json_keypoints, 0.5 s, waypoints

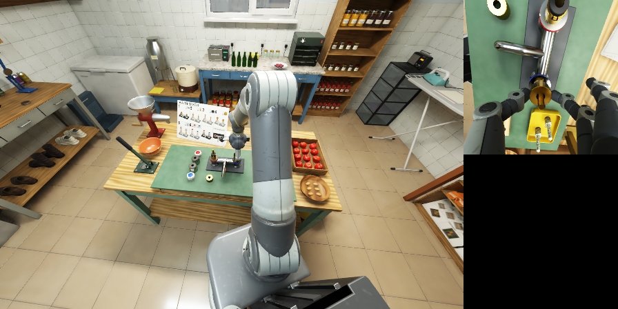R 599 -107 172, 4 -1 -100, 95 -30 4, 35, tips 0 -31 175, 30 94 176, 0 28 178, -30 94 176. Base. Head -19 49. Camera 13 131 896, 62 -21 -75, -33 -94 0
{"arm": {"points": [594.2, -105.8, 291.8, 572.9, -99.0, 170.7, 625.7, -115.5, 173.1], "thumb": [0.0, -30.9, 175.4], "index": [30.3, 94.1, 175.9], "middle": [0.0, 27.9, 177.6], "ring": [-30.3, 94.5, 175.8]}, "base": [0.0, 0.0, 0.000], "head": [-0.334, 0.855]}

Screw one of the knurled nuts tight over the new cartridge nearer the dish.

{"arm": {"points": [599.1, -103.2, 290.6, 596.9, -87.5, 169.9, 603.3, -127.8, 171.5], "thumb": [0.0, -12.3, 169.6], "middle": [0.0, -1.1, 166.8]}, "base": [0.1, 0.0, 0.000], "head": [-0.332, 0.857]}
